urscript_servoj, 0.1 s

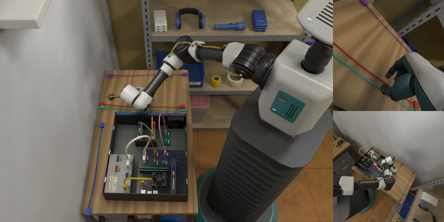R joints -27 65 87 48 -96 138, 145 -637 64, -11 13 -99, -78 -63 0, 7, tips 15 31 125, 16 63 125, 7 43 74, -10 40 66, -21 39 59. Torso joints 445. Base. Camera 737 55 1215, -45 -39 -81, -65 76 0
servoj([-0.4651, 1.1263, 1.5180, 0.8347, -1.6789, 2.4112])
rq_move(236)
set_thumb([0.015, 0.031, 0.125])
set_index([0.016, 0.063, 0.125])
set_middle([0.007, 0.043, 0.074])
set_ring([-0.010, 0.040, 0.066])
set_little([-0.021, 0.039, 0.059])
set_torso([0.445])
set_base([0.000, 0.000, 0.0000])

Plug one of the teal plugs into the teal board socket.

servoj([-0.4522, 1.1117, 1.5091, 0.8189, -1.6847, 2.3997])
rq_move(237)
set_index([0.015, 0.062, 0.125])
set_middle([0.006, 0.042, 0.073])
set_ring([-0.010, 0.040, 0.067])
set_little([-0.021, 0.039, 0.060])
set_base([0.000, 0.000, 0.0004])
